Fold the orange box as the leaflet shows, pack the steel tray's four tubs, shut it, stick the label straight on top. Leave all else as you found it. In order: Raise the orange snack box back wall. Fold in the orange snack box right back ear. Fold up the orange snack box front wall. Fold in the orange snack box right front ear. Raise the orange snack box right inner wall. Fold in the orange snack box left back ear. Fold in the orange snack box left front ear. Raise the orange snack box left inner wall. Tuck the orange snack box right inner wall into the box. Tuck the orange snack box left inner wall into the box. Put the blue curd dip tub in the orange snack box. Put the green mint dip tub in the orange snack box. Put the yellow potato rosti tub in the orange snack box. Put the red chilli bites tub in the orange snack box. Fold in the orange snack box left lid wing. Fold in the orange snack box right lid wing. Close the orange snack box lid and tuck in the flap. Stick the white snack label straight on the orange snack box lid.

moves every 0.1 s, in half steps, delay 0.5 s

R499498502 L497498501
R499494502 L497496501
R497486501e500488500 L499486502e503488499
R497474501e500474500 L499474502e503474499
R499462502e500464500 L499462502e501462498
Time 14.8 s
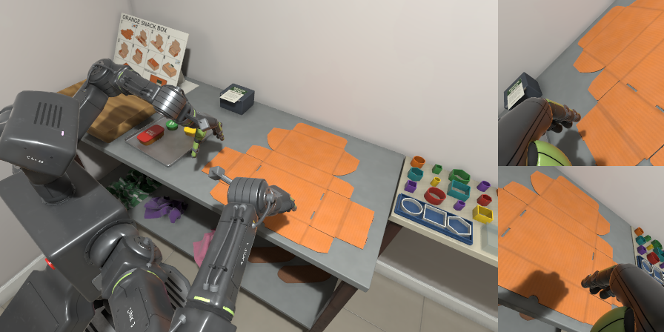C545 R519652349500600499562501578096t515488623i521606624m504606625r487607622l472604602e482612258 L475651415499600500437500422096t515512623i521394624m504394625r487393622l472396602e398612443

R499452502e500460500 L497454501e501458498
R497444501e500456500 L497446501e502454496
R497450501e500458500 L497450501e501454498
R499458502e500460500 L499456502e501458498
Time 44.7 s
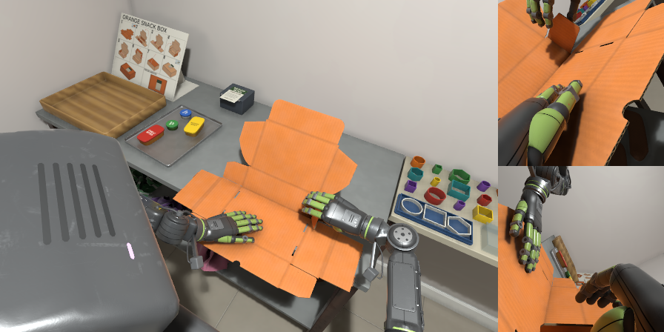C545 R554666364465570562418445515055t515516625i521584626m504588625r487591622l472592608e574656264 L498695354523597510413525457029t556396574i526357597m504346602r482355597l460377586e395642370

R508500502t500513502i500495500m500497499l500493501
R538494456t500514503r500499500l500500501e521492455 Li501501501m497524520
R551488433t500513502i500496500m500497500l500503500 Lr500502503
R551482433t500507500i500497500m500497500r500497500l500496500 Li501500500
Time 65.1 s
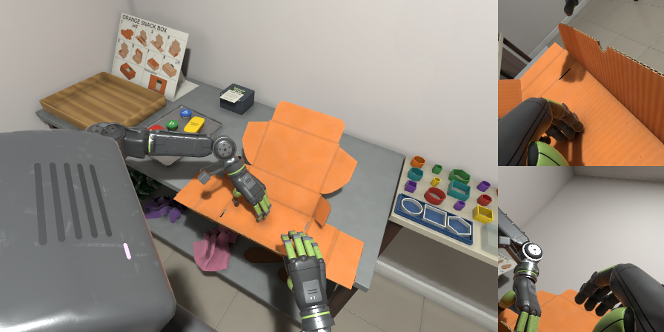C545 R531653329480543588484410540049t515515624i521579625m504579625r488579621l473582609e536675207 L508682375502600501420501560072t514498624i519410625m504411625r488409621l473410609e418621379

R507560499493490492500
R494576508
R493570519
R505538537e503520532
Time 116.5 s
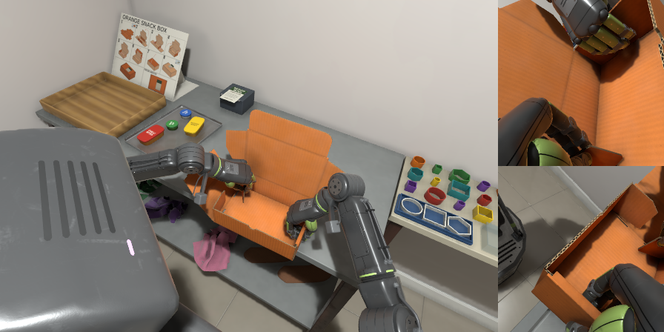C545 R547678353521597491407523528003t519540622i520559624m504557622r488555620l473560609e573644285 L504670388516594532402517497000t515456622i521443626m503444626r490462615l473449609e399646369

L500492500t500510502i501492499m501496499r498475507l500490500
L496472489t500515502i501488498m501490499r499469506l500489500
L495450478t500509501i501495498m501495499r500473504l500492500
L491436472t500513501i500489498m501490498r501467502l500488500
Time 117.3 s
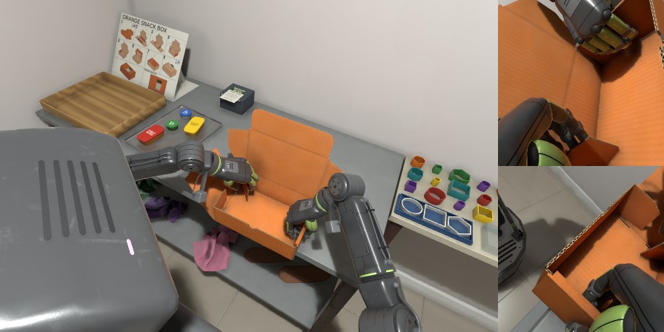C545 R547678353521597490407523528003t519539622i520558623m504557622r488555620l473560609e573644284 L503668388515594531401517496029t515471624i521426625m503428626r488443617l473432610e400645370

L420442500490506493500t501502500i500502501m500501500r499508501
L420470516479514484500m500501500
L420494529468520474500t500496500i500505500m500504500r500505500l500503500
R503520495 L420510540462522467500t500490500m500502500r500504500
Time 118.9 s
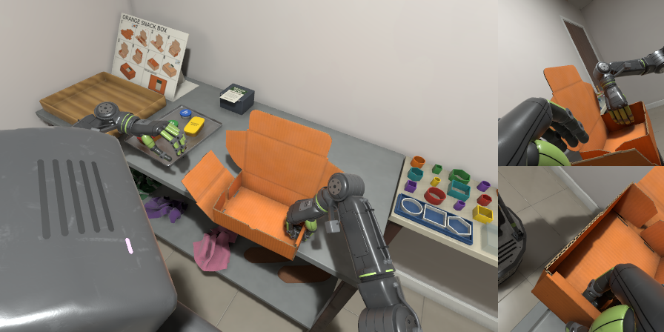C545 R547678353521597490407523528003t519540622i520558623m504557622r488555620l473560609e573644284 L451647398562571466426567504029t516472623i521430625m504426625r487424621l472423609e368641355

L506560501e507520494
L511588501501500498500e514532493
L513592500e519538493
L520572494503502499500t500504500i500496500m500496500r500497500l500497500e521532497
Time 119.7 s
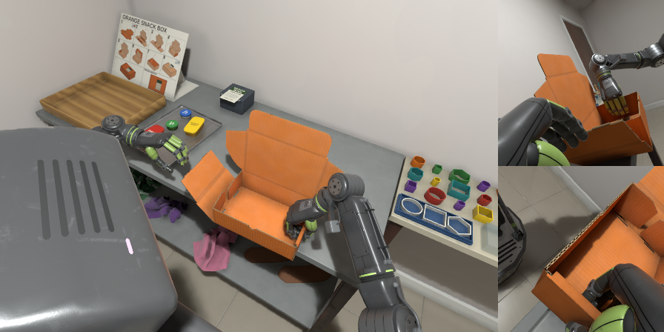C545 R547678353521597490407523528003t519540622i520559624m504557622r488555620l473560609e573644284 L452661398562571465426567505040t515481624i521425625m504426626r487424621l472423609e370645355

L562478471511510492500
L559486472512506488500i500498500
L556492475511502490500e519514502
L550496477508502493500t500499500i500501501m500501500r500501500l500499499e517512501
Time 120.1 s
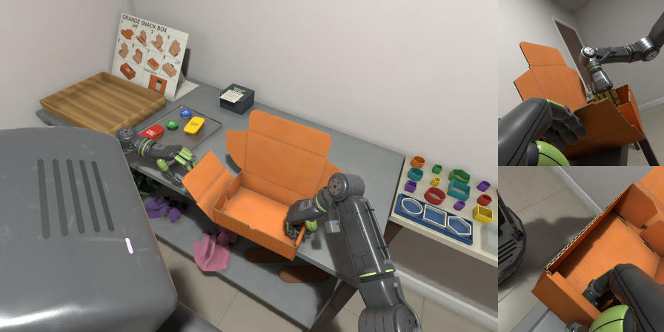C545 R547678353521597490407523528003t519540622i520559624m504557622r488555620l473560609e573644284 L460668395560571464427567510052t515487624i521419625m504419626r487419621l472416610e375650355

L548498478505500494500i500501500e520514500
L542502480504500495500i500501500l500502500e516512499
L533504482504500502500l500502500
L526504488504500506500t501497500i500501500m500501500r500502500l500500499
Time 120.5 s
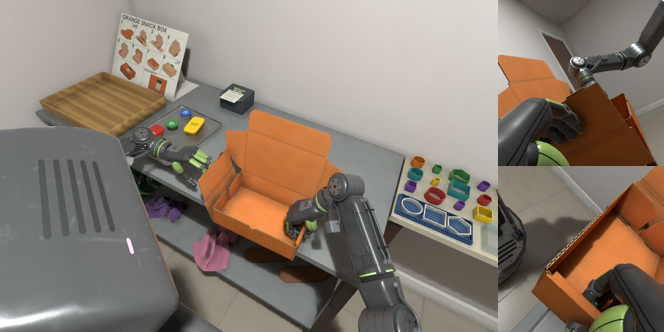C545 R547678353521597490407523528003t519540622i520559624m504557622r488555620l473560609e573644284 L473664389562570465432570520062t515492624i521414625m504414626r487414621l472411609e381654357

L524504487506498511500t501491499i500504500m500503499l499498499
L526508488505498513500t501485499i500507500m500505499r500502500l499498498
L526512486505500513500t501481497i500510499m500507499
L526514488506500511500t500488499i500507500m500504500l500499499
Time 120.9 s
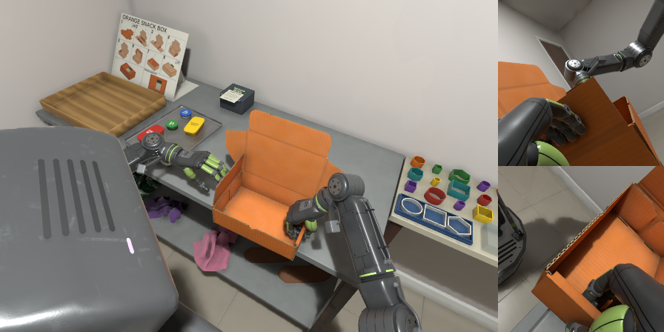C545 R547678353521597490407523528003t519540622i520559624m504557622r488555620l473560609e573644284 L483664385565569468435572524060t515491624i521416625m504415626r487415621l473415610e385656357

L520514490505500509500t500502500i500501500m500499500l500498499
L518512491t499518502i500490501m500492502r500497500l500496500
L516512490503502504500t499521502i500488501m500491501r500496500l500498500
L515510492i500489500m500493501r500496500l500496500
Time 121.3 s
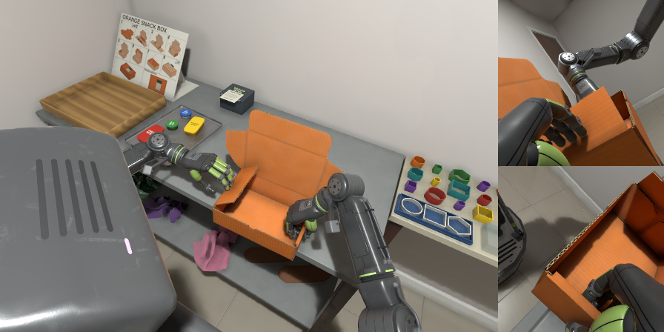C545 R547678353521597490407523528003t519540622i520559624m504557622r488555620l473560609e573644284 L487665383560575470430566525045t516480624i521421625m504419625r487417621l473417611e386655359

L515510492503500504500t500509500i500491499m500493500r500495500l500496499
L514510493503500508500r500497500
L512508493504500511500i500499500m500497500
L511510494506500516500t500496500i500504501m500502501r500505500l500505501
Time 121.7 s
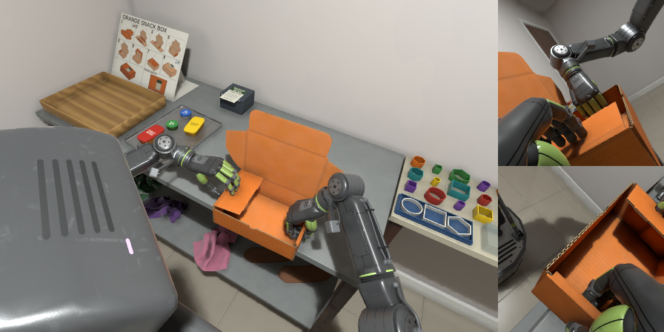C545 R547678353521597490407523528003t519540622i520559624m504557622r488555620l473560609e573644284 L491667381556578472427563527049t515483624i521419626m504417625r487415621l473413609e389655360

L510510493510500522500t500491500i500507501m500504500
L509510495511500523500m500504500r500505500
L506510496510498520500t500494500m500503500r500501500
L504510497509498519500t500495500i500504500m500503500r500501500l500502500
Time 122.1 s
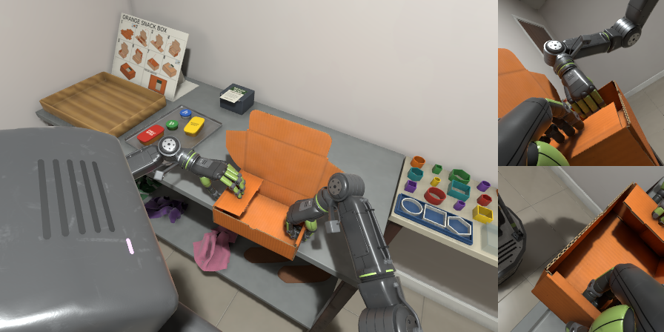C545 R547678353521597490407523528003t519540622i520559624m504557622r488555620l473560609e573644284 L493669380553580474425559529072t515495625i521408625m504408625r487410621l473409609e390656360

L501508498509498519500i500504500m500503500r500501500l500503500
L501510498509498519500t500496500i500505500m500504500r500502500l500503500
L501510498507498519500t500496500i500505500m500504500r500502500l500503500
L501508498508498517500t500496499i500505499m500504500r500501500l500503500
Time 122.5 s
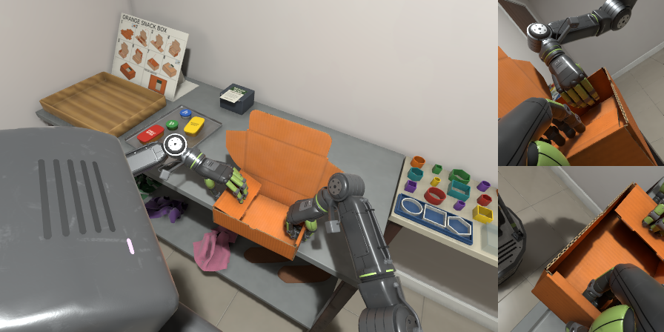C545 R547678353521597490407523528003t519540622i520559624m504557622r488555620l473560609e573644284 L495672379541589480417546533060t515488625i521414626m504412625r487415621l473414610e392652363

L498506499506498516500t500495499i500505500m500504500r500501500l500503499e506482511
L497506501506498516500t501495499i500505500m500504500l500504500
L497506501507498514500m500504500r500501500
L498504499508496515500t500497500i500505500m500504500l500503500
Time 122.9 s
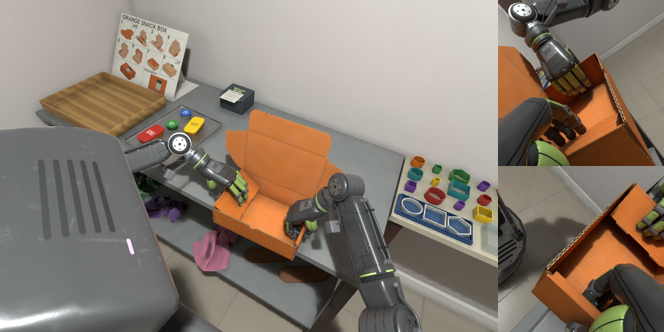C545 R547678353521597490407523528003t519540622i520559624m504557622r488555620l473560609e573644284 L494674379530594485412533534053t515484625i521417626m504414625r487416621l473417610e393649366

L498504499508496517500t500497500m500504500l500503500
L498504499508498517500t500497500i500504500r500501500
L499504502506498516500t500497500i500504500m500504500l500502500
L497504501505502513500t500497500i500504500l500503500
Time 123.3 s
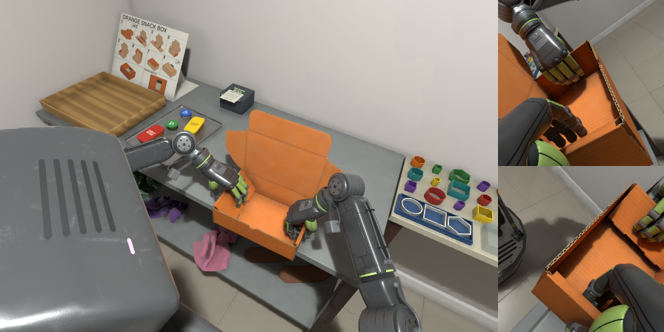C545 R547678353521597490407523528003t519540622i520559624m504557622r488555620l473560609e573644285 L494675379518598491408520533043t515479624i521422625m504419625r487417621l473422609e395645368

L497502501505512509500t500497500i500504500m500504500r500501500l500503500
L498502499504518506500t500497499i499504499l500503500
L498500499503520504500t500497499i499505499m500504499l500503500
L498500499501520503500r500501500
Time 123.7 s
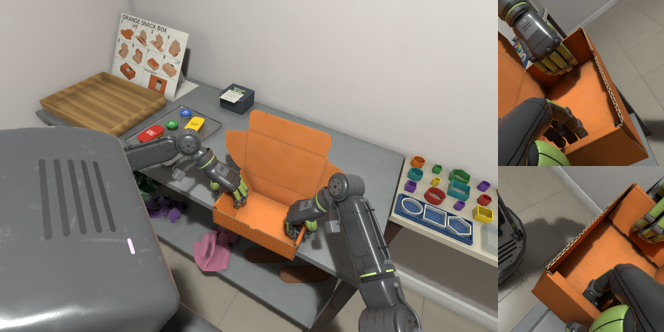C545 R547678353521597490407523528003t519540622i520559624m504557622r488555620l473560609e573644285 L493676380507600497406507532037t516475624i521425626m504422625r487418621l473425609e397643370

L498500499503520504500
L498500499502518505500t500498500i500504499m500502500
L498500499502518505500t500497500i501505499r500501500
L496500500499516497500t500496499i501505499
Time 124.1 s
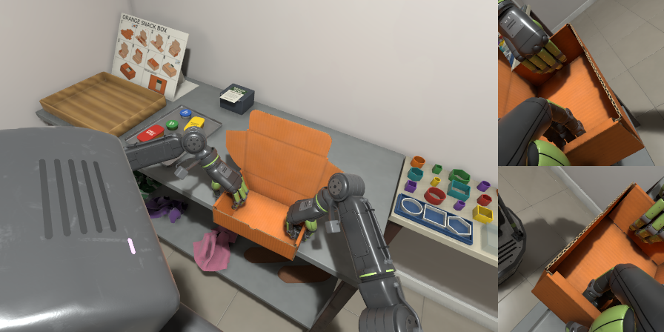C545 R547678353521597490407523528003t519540622i520559624m504557622r488555620l473560609e573644285 L492677380500600500409500541030t516472623i521428625m504426625r487419621l472429609e401642372

L495498502495508487500t500495499i500507499m500502500r500501500l500501500
L492496503490502480500t500494499i500508499m500503500r500502500l500502500
L491494505489500477500t500494499i500509499
L494496504491500482500t500493498i500511498m500503499r500502500
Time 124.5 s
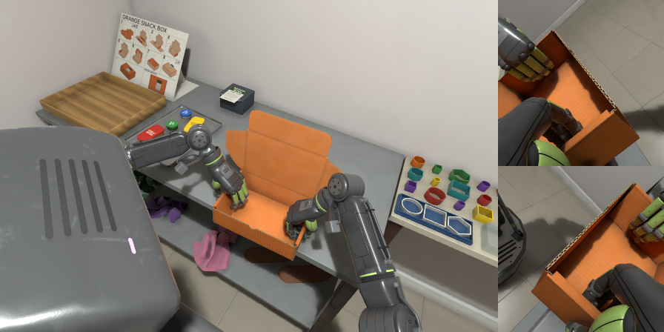C545 R547678353521597490407523528003t519540622i520559624m504557622r488555620l473560609e573644284 L492677380498600501415497553026t516470623i520429625m504429624r487420621l472430609e404641373

Lt500492498i500513498m500505499r500502500l500502500
L497496501499498497500t500491497i500513497r500502500
Lt500490497i500513497m500505499r500502500l500502500
Lt501488496i499514496r500502500l500502500
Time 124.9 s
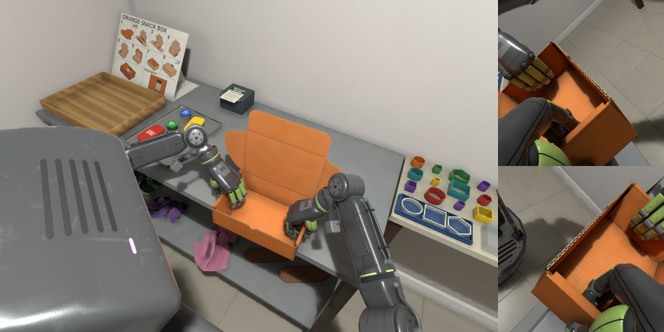C545 R547678353521597490407523528003t519540622i520559624m504558622r488555620l473560609e573644284 L491677380508600496419509558022t516467623i521429625m504430625r488421621l472432609e403642372

Lt501487496i499515496m500505499r500503500
Lt501486495m500506498
Lt501485495i500516496r500503500
Lt501484494i500517495m500507498r500503500
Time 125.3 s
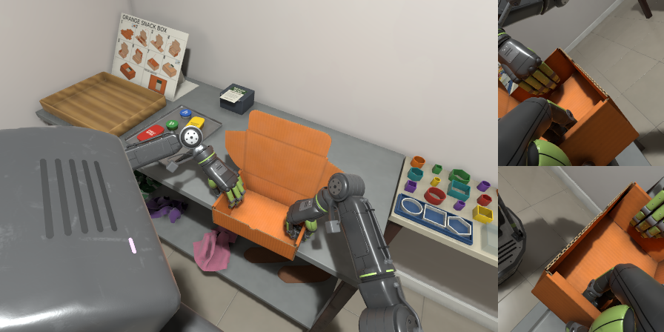C545 R547678353521597490407523528003t519540622i520559624m504558622r488555620l473560609e573644284 L491677380513599493420515557020t516466623i521430626m504432625r488423621l472433609e400644370

L497496501499500497500t501483494i500518495r500503499
L496494503497500492500t502482493r500503499
L494494504495500491500t502481492i499519494r500503500
L495494502498500495500
Lt502480492i499521494m501509497r500502500
Lt502480492r500503500
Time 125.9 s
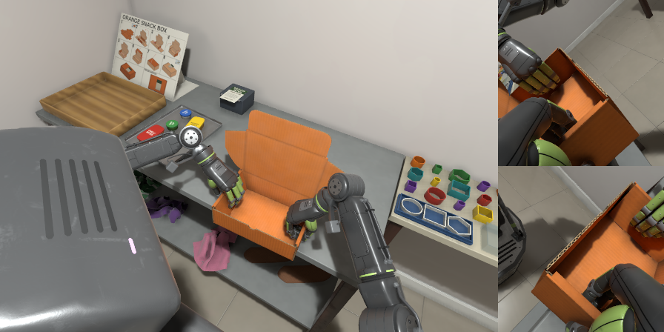C545 R547678353521597490407523528003t519540622i520559624m504558622r488555620l473560609e573644284 L491677380514599493419515557019t516465623i521430626m504432625r488428621l472435609e400644370

Lt502479491i500522493
hold
Lt502477490i500523492m500510496r500503499
hold
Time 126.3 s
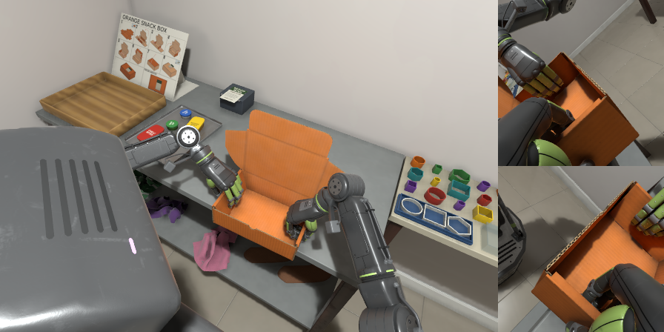C545 R547678353521597490407523528003t519540622i520559624m504558622r488555620l473560609e573644284 L491676381518598491421520557017t516464622i520430626m504432625r488432621l472435609e399645369

Lt502475489i499524492m500511496r500504499
L499496502t503473487i499525491m501511496l500502500
hold
Lt503472486i499524491m500510496r500502500l500503500
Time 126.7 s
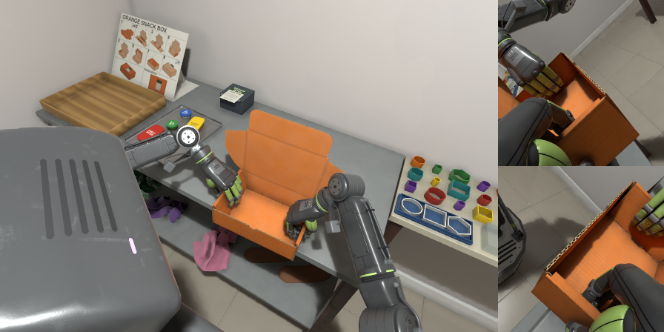C545 R547678353521597490407523528003t519540622i520559624m504558622r488555620l473560609e573644284 L491676381518598491421520557017t516463622i521430626m504432625r488434621l472435609e399645369

hold
Lt503474487m500506499r500502500l500502500
L504500495505500509500
L507504494509500519500t503473486i498520492m500506498r500502500l500502500
